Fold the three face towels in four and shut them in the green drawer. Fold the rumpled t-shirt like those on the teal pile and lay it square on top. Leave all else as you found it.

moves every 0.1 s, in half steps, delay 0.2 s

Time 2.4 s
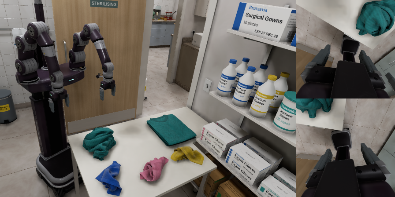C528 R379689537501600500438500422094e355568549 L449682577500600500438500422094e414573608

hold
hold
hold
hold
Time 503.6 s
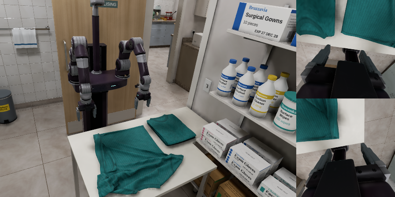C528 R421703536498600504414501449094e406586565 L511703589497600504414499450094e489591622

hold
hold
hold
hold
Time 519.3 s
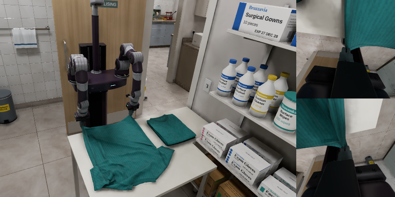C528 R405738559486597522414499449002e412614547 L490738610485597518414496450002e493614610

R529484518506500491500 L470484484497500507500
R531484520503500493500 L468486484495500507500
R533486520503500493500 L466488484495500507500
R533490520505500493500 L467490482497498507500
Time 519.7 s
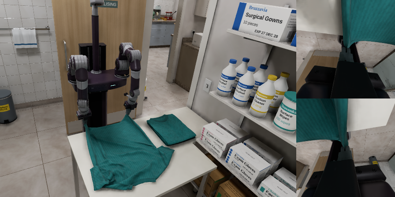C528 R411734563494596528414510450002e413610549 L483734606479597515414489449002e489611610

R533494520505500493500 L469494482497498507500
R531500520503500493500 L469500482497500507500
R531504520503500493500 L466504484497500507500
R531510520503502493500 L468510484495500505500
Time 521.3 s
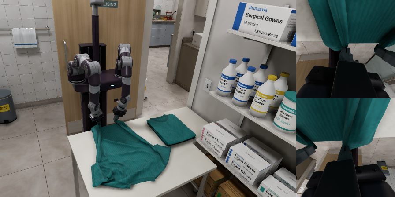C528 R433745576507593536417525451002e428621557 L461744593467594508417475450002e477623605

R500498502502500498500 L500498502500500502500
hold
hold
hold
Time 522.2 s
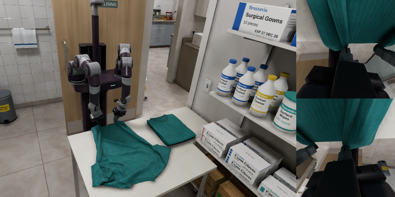C528 R434745577507593537417526451002e429623556 L461745592466594508417474451002e476624604

R501504504 L496504499
Re509502496 L498502502
R500500502
hold
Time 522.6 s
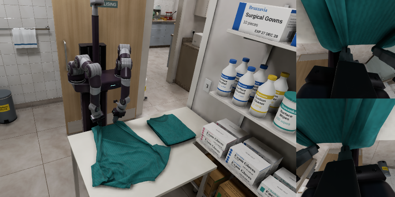C528 R435747577507593537417526451002e430624556 L460747592466594508417474451002e476625604

hold
hold
R500498502498500500521 L498500500500500500521
hold
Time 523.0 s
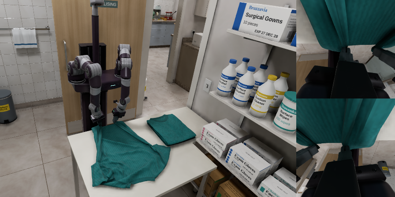C528 R435747577507593537417526451002e430624556 L460747592466594508417474451002e476626604

L500498502
hold
hold
hold
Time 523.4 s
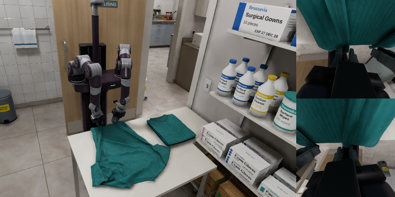C528 R435747577507593536417526451023e430624556 L460747592466594508417474451023e476626604

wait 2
R500496502 L500496502
R498484500 L502484500
R498472498498500502500 L504472499498500498500
R501466496497502504500 L504466501499500496500
R500466498 L504464501501500496500
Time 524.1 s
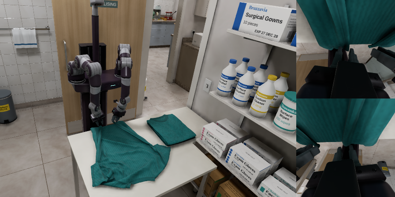C528 R434745577507593536417525451023e430623556 L460745592466594508417474450023e476624604

R499466496498500502500 L504464499501500496500
R499468496498500502500 L504468499
R500480500 L502480500
R500494502
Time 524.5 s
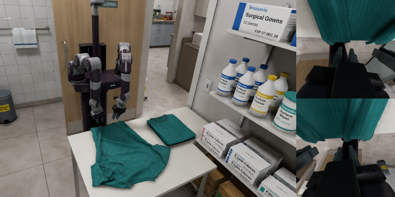C528 R435737575506594534416523451023e429613558 L461737591469595507416477451023e475615606

hold
hold
hold
hold
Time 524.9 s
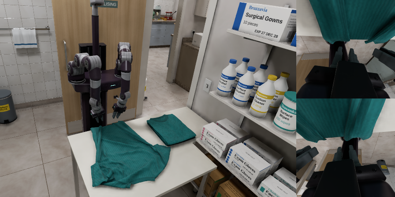C528 R435736575506594534416523451023e429613559 L461736591469595508416477451023e475615606

R493482493498500502540 L510484500500500498540
R488466479494500501540 L525466499499500494540
R482450468492500500540 L539448499498498491540
R477438459490502500531 L547436501496498491540
R476432455489502502500 L551432501496500491500
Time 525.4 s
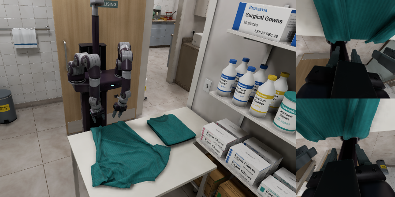C528 R433731572505595531416521450064e424606559 L465731591472596507416479451063e477608609

R476432455489500502500 L551434499498500489500
R478434453489500502500 L554434496498498489500
R479438451489502502500 L554436494498498489500
R483440448490502500500 L555440490498498489500
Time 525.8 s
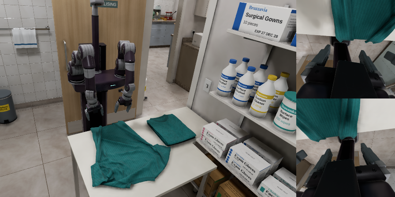C528 R428716562505597523415517450094e414592563 L476717590478598504415483450094e480596616

R488444445490500500500 L556442484496498491500
R493446438488500500500 L557446476495500493500
R498448435488502498500 L560450471495500493500
R501450431488502498500 L563450467495498493500
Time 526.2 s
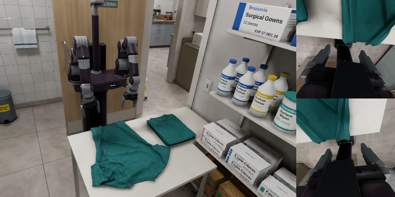C528 R425704550506599516415513449094e406584567 L488704587485599500415487449094e482588622

R500454433488502498500 L557452468495498493500
R500462447490502498500 L545462476495500493500
R498474465494500499500 L532474484497500495500
R499486484 L516486493
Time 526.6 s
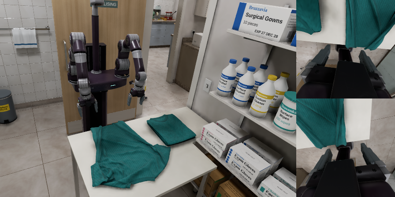C528 R425693535508599507414511450094e402581569 L502693580490599496415489449094e484586624

hold
L500498502
hold
hold
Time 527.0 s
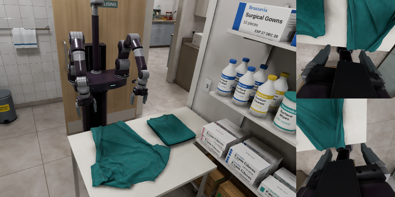C528 R425691531508599506414510449094e402581569 L505691578491599495414490449094e485586624

hold
B503500500
B510500500
B521501500
B532502500
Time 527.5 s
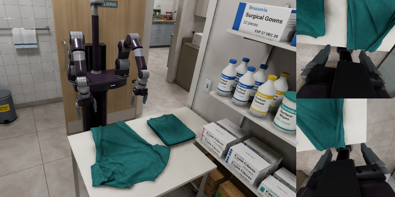C528 R425691531509600505414510449094e403581568 L505691577491599495414490449094e486586623

R505502493500500500500 L505504493500500500500 B542502499
B550502499
L500500498 B556502499
B558502499
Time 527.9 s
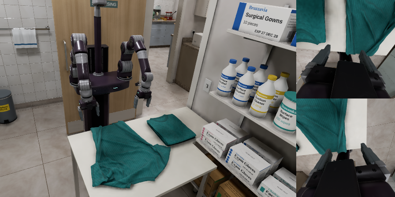C528 R433691518509600505414510449094e409581558 L513691565491599495414490450094e492586613

B560503499
B559503500
B555502500
B549502499
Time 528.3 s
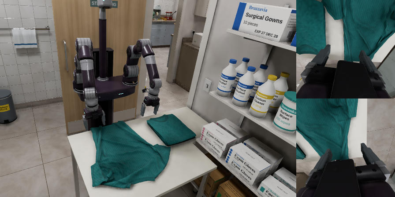C528 R449691493509599505414510450094e426581532 L529691540491599495414490450094e509586587

B541502499
B532501500
B522501500
B511501500
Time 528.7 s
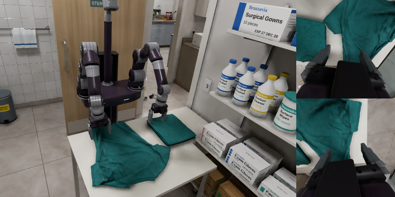C528 R459691478508600505414510450094e435580517 L539691524491599495414490450094e519585571

hold
hold
hold
hold
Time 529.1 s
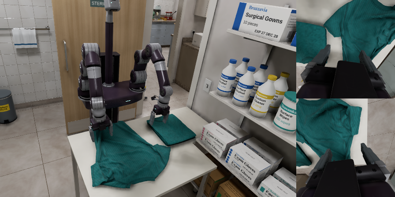C528 R460691476509599505414510450094e437580514 L540691523491599495414490450094e520585569

hold
hold
hold
hold
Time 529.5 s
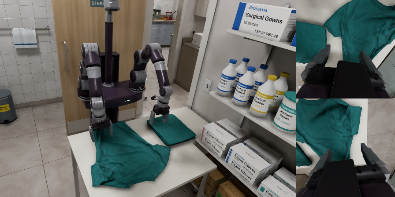C528 R461691476509599505414510450094e437581514 L540691522491599495414490450094e521586569

R497510495500502500460 L488510490498500500460
R495526483498504502460 L477526471498500502460
R491542470497506504460 L466540455498500502460
R489550461497506504500 L458550443498500502475
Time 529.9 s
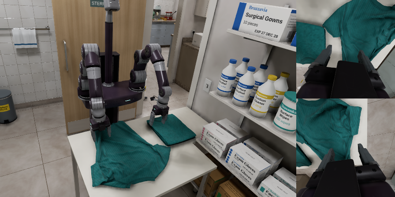C528 R460693475508600505414510451061e437581513 L539693521491599494414489450070e520586568

R489554461497506504500 L452554440495500503500
R487554461495508505500 L450554440493498503500
R489552463495508505500 L452552442
R490550466495506505500 L453550444495500503500
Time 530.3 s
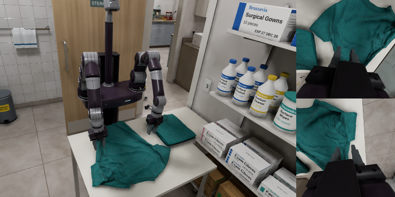C528 R458706465505600503411506455036e440592502 L528706506489599492415487450030e519597555

R490550468495506503500 L455550447493500503500
R491550470495508503500 L458550451493498503500
R493548474495508503500 L459548456
R494544478495506503500 L463544460495500503500
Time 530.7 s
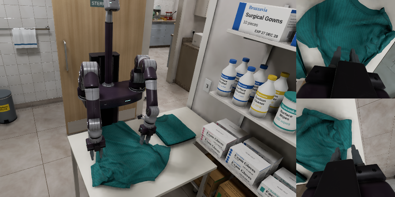C528 R456716458503600500409502459036e441599496 L520716496488599490415485450030e516605547

R495542483496504501500 L465544467493500503500
R497540485498504500500 L469542470493500503500
R496540487498504500500 L471540472495500503500
R496540487498504500500 L470538474495500503500
